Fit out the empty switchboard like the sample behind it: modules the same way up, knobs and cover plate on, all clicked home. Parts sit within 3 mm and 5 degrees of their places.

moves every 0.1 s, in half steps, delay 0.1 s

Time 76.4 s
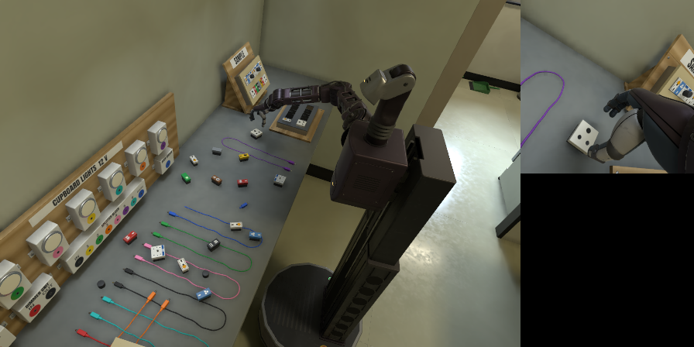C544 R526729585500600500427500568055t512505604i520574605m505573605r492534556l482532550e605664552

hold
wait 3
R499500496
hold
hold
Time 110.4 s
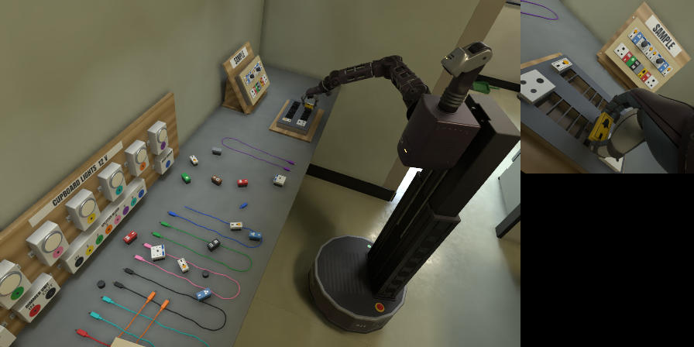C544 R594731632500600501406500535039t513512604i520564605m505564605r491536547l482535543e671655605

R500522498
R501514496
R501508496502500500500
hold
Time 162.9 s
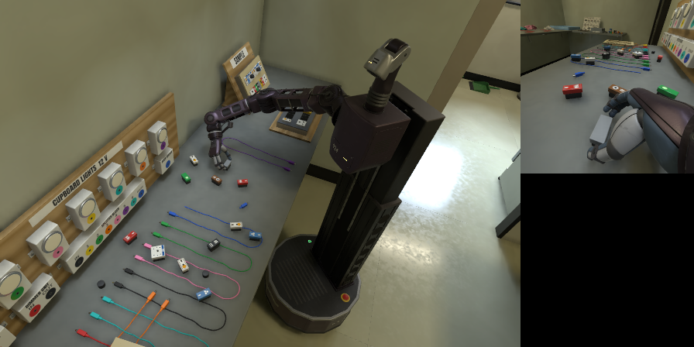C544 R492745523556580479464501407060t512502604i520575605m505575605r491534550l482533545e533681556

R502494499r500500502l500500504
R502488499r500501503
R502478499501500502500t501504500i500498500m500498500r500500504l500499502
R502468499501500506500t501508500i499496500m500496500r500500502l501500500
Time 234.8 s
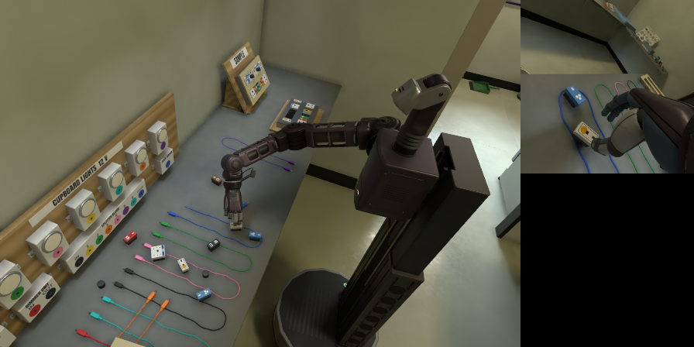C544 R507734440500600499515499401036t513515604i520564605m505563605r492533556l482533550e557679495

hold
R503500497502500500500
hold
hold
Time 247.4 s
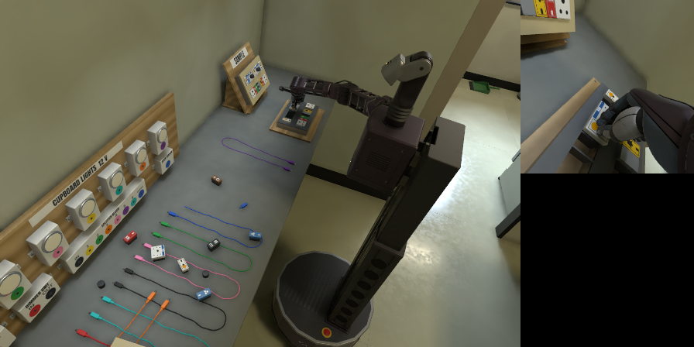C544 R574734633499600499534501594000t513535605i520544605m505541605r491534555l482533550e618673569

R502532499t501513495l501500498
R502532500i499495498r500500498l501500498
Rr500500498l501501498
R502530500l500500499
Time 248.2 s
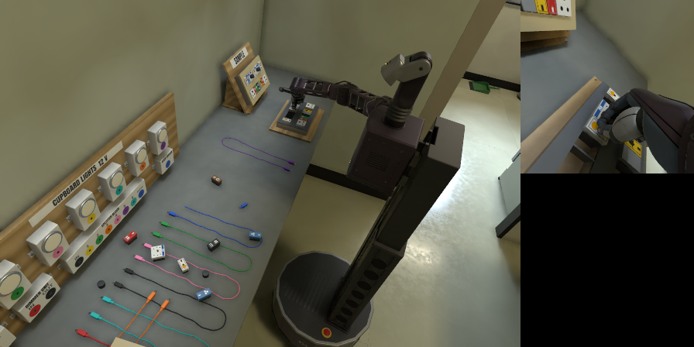C544 R575734634500600498534502594000t513535604i520545605m506544605r492534553l482533548e619673570

Rt499495501r500500502
hold
hold
R500492498
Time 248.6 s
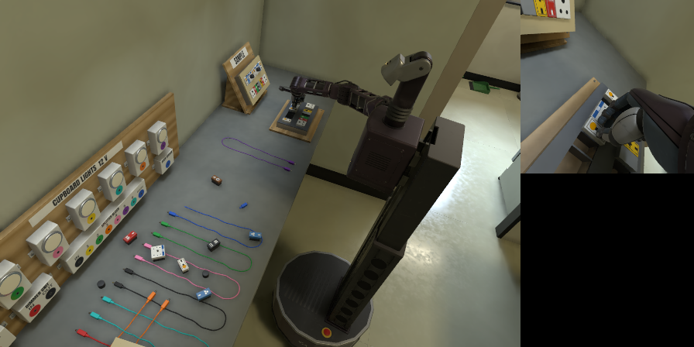C544 R575733633500600498534502594005t512530605i520549606m506548606r492534555l482533550e619673570

R500482498t500495500i500504500m499505500
R500464498t500483500i500516500m499517500
R501454496502500500500t500475500i500524500m500523500
R499456496m500520500
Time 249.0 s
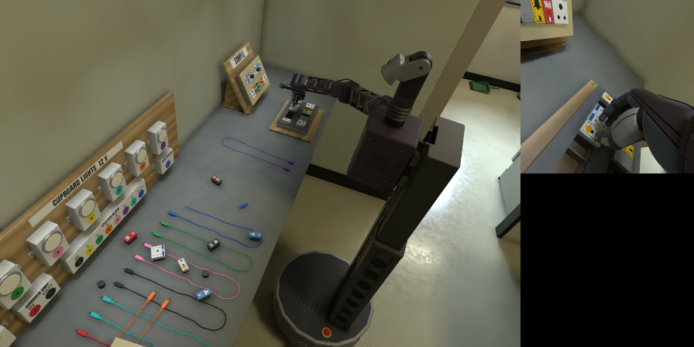C544 R574727633500600499534501594032t512517605i520562606m505562606r492534555l482533550e621671571

R500464498502500499500
R500480498i500504499
hold
hold
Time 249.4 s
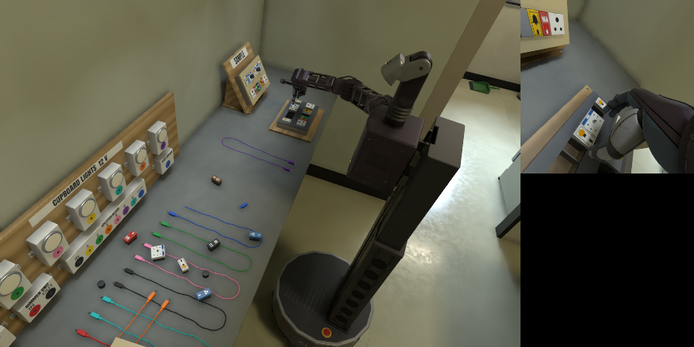C544 R575723634500600500534500594056t512505605i520573605m505573606r492534555l482533550e622669571

hold
B499501502
B497502508
B493504517
B489507527
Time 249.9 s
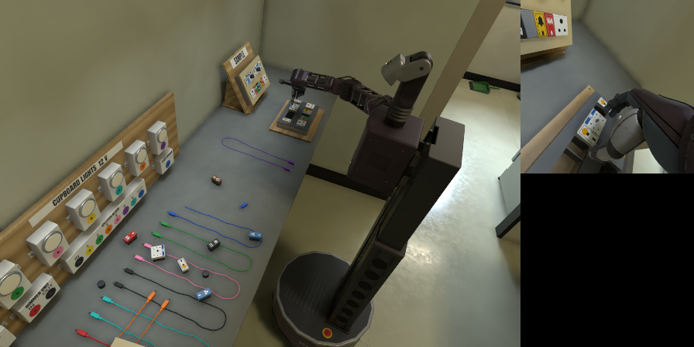C544 R571723631500600500532500595056t512505605i520573605m505574606r492534555l482533550e620669570

R501496494 B485510536
B482511544
B479513552
B476514559
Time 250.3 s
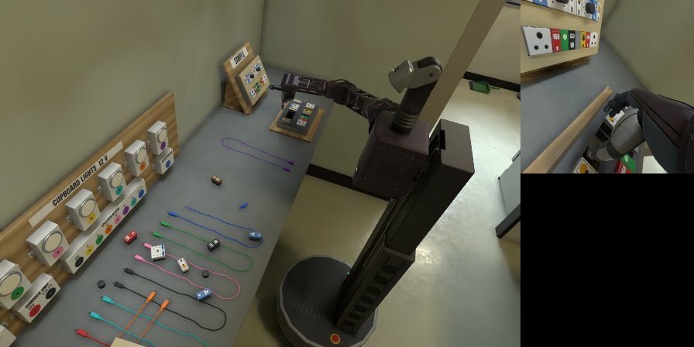C544 R554723614500600500519500598056t512505605i520573605m505574606r492534555l482533550e610669560

B473516566
B470517571
B468518576
B468518578
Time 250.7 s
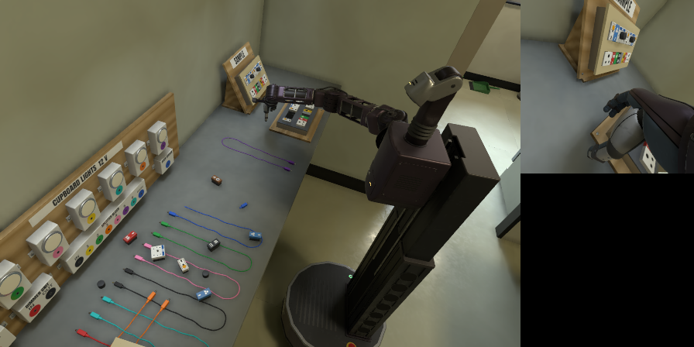C544 R527723577501600500495500600056t512505605i520573605m505574606r492534555l482533550e596669541

B467518580
B466519581
B466519582
B466519582
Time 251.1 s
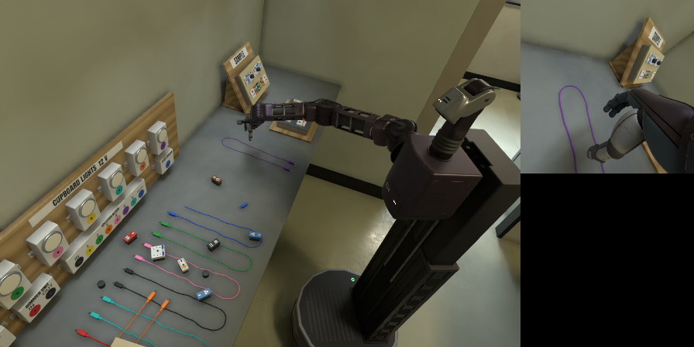C544 R509723535501600500471500596056t512505605i520573605m505574606r492534555l482533550e586669517

B467519580
B468518577
B470517572
B472516567
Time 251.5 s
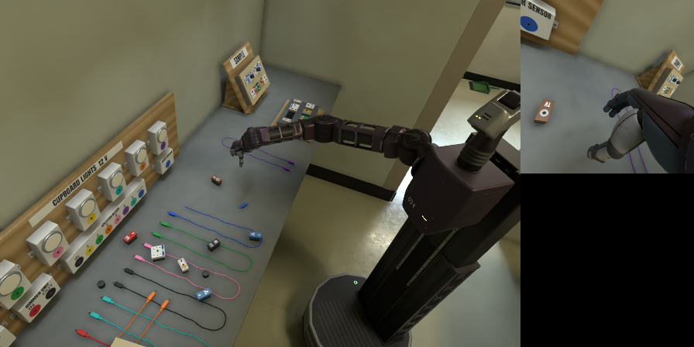C544 R503723493500600500450500587056t512505605i520573605m505574606r492534555l482533550e581669492

B474515562
B478513555
B481512548
B484510540
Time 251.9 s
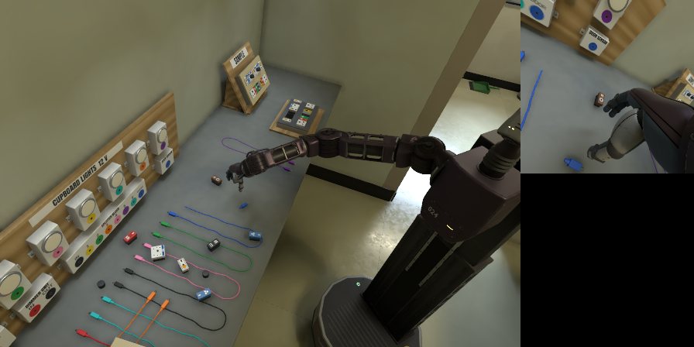C544 R505723463500600500437500578056t512505605i520573605m505574606r492534555l482533550e582669473

B488508531
B491505522
B495503512
hold
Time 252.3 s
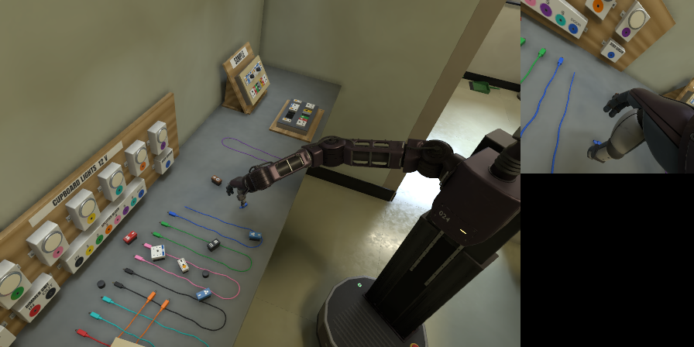C544 R506723453500600500433500574056t512505605i520573605m505574606r492534555l482533550e583669465

hold
hold
hold
hold
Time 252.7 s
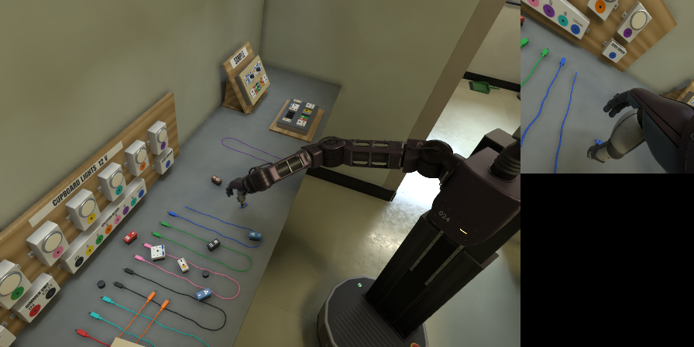C544 R506723453500600500433500574056t512505605i520573605m505574606r492534555l482533550e583669465

R516500485500486500500
R528504468500470500500
R550508446500450500500
R564510431500434502500
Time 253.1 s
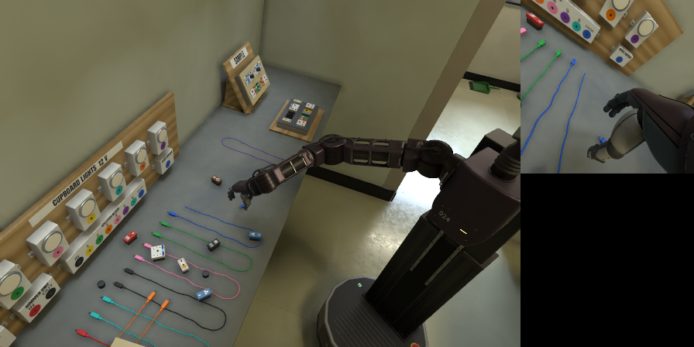C544 R511724447500600501420500560056t512505605i520573605m505574606r492534555l482533550e586669472

R572512423500426500500
R569518424498428500500
R550530444498448500500
R531542464498466500500
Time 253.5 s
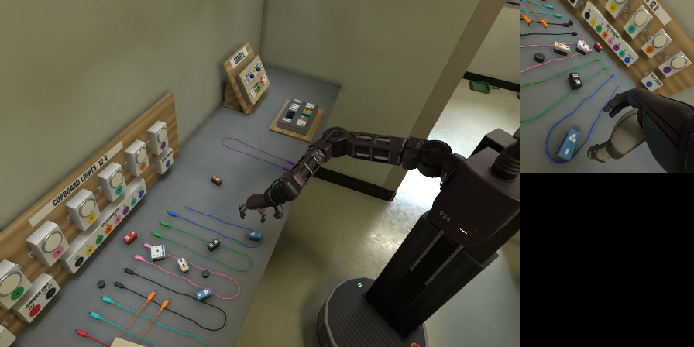C544 R524728433499600500402499517056t512505605i520573605m505574606r492534555l482533550e590670480

R514540483
R506530493500496500500
R502516499
hold
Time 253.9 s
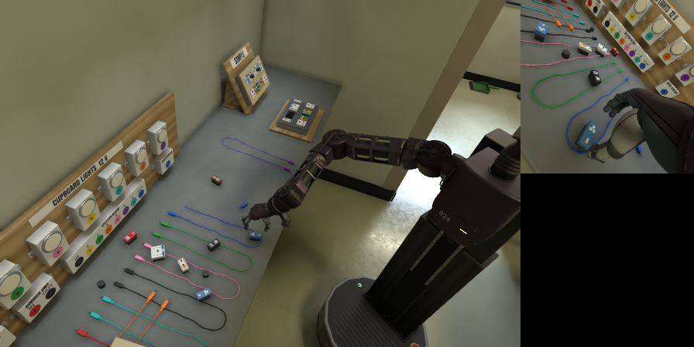C544 R525735431499600500401499511056t512505605i520573605m505574606r492534555l482533550e590672479

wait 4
R500498500
hold
hold
hold
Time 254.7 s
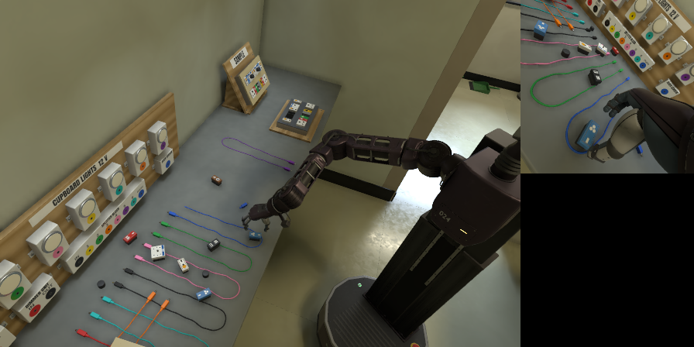C544 R525735431500600500401500511056t512505605i520573605m505574606r492534555l482533550e590672479

R502510499500498500500
R502522499500496498500
R502536499500496498500e498508491
R503542497
R503534497498498500500
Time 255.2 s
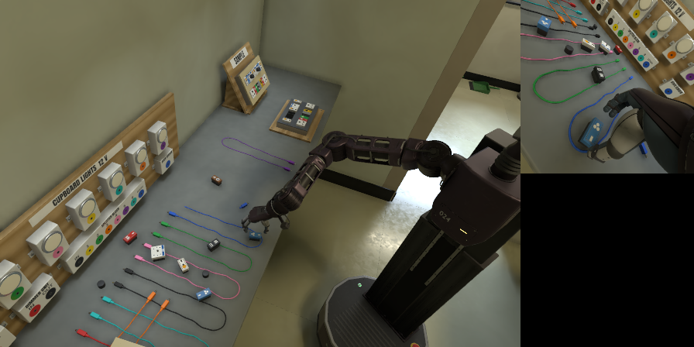C544 R525740431501600500400501509056t512505605i520573605m505574606r492534555l482533550e590674478

R502524499t500505500i500493501m500494500
R502512500t500511500i500487501m500488500
Ri500488500m500488500
R502502499t500510499i500495499m500494499
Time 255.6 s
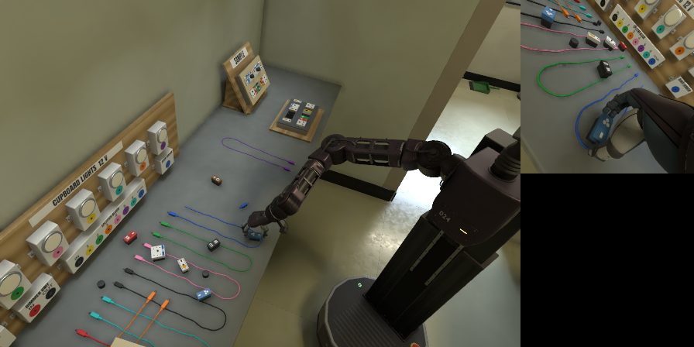C544 R525745430501600499400501508042t512511605i520565606m505566606r492534555l482533550e590676477

Rt500501499i500497499m500499499
Rt501506499i499495499m500498499r500500499l500500499
Rt501510499i499493499m500495499r500500497l500500498
Rt501512499i499493499m500494499l501500498
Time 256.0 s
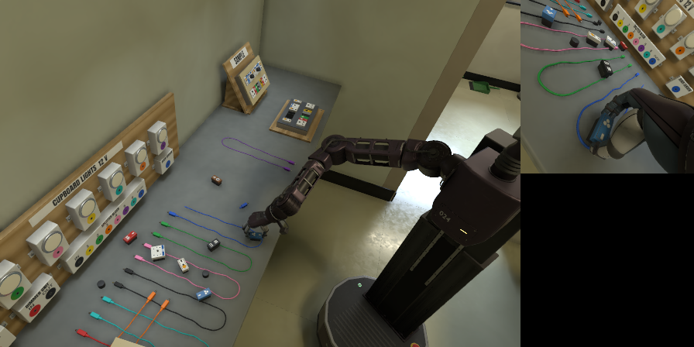C544 R525745430501600500400501508040t512511604i520563605m505564605r492534554l482533549e590676477

Rt501513499i499492499m500494499l501500498
Rr500500498l501501498
R502490499r500500498
R502476499r500500498l500500498
R500446498501500502500
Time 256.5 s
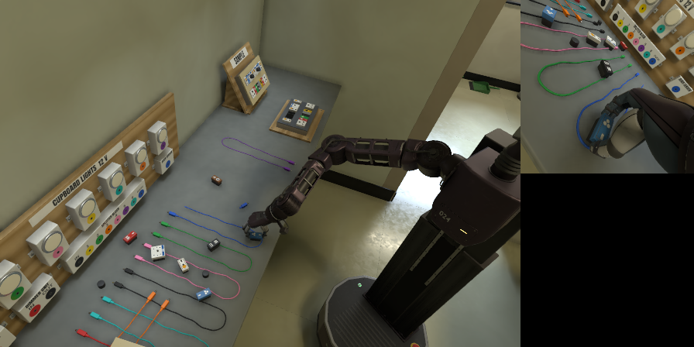C544 R525744430501600500400501508039t512511605i520563605m505563605r492534551l483534546e590675477

R500410498r500500498l500500498
R502400499
R504416501
R502446499t501513498r500501499l500501499
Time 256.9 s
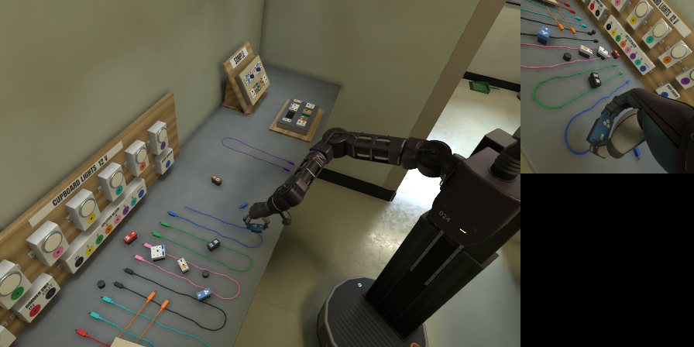C544 R525726431500600500400500508039t512511605i520563605m505563605r492534549l482533544e590668481

R502476499
hold
hold
Rr500501499l500501499
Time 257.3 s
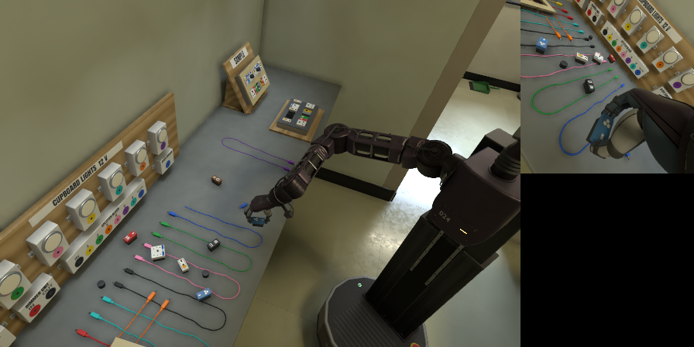C544 R525723431500600500400500508039t512511604i520563606m505563605r492535548l482535543e590667482

R502498499
B500496494
B499489485
B498480473
B497472463
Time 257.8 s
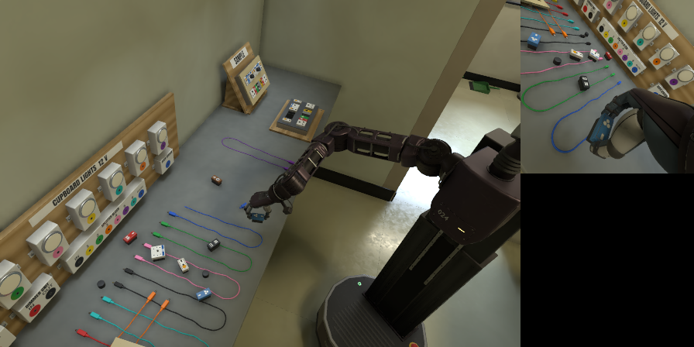C544 R524723440500600501401500512039t512511604i520563606m505563605r492535547l482535543e591667490

B497465453
B496459444
R502498499 B495453436
B494449431
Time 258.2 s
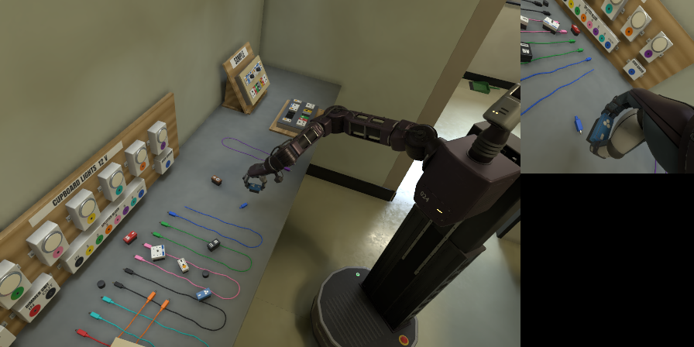C544 R522723483500600500404500528039t512511604i520563606m505563605r492535547l482535543e597667520

B493445425
B492444423
B492443421
B492442420
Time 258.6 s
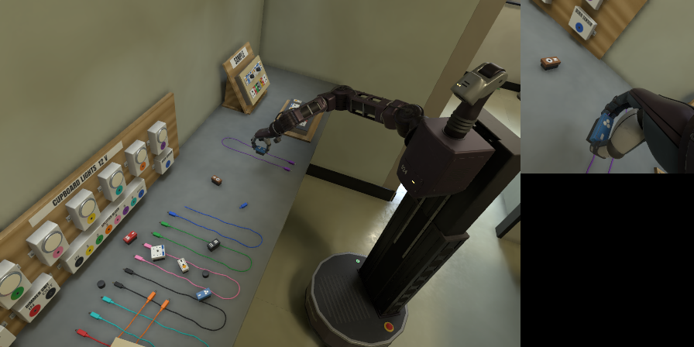C544 R535723550500600500415500552039t512511604i520563606m505563605r492535547l482535543e613667562

B493444423
B493446427
B494449431
B495454437
